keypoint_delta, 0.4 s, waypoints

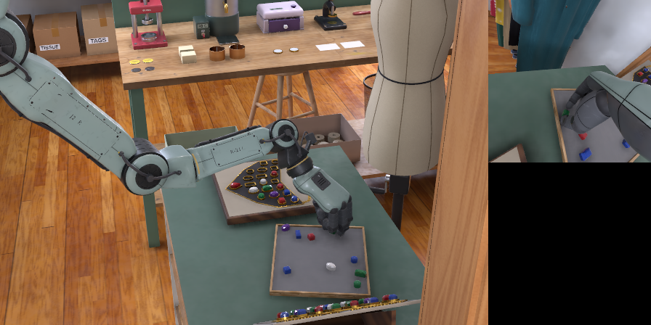R 186 966 1375, 9 99 8, 74 -2 -67, 9, tips 19 37 149, 21 76 150, 8 53 90, -13 48 79. Camera 993, -1 49 87, 100 3 0

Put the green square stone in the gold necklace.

R500502500504500497497500503t500502499i500497499m500500499r500500500
